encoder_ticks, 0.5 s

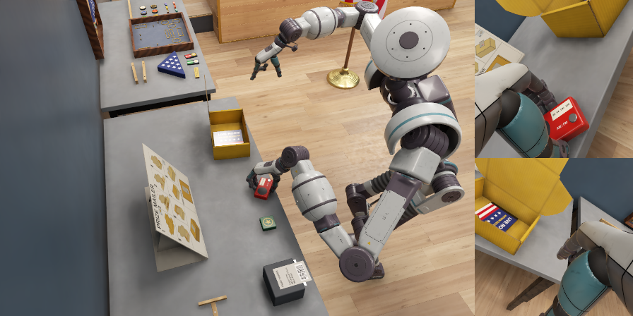R joints 65 91 -28 124 78 -61 28, 611 -435 205, 0 0 -100, 99 17 0, 83, tips 21 -14 152, 22 124 154, 8 54 93. L joints 65 43 -45 131 29 -90 39, 621 129 23, 5 12 -99, -95 30 -1, 52, tips 22 -21 153, 30 -93 155, 6 -93 154. Torso joints 378. Base. Camera 675 1175 1303, 4 -69 -72, -100 -3 -2
2785,3084,1734,3458,2936,1358,2361,83,21,-14,152,22,124,154,8,54,93,2788,2543,1536,3539,2374,1028,2492,52,22,-21,153,30,-93,155,6,-93,154,378,0,0,2048

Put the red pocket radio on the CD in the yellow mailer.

2785,3084,1734,3458,2936,1358,2361,83,21,-14,152,22,129,152,8,55,94,2845,2529,1569,3562,2438,956,2486,37,24,-45,149,30,-77,152,6,-84,152,378,0,0,2048
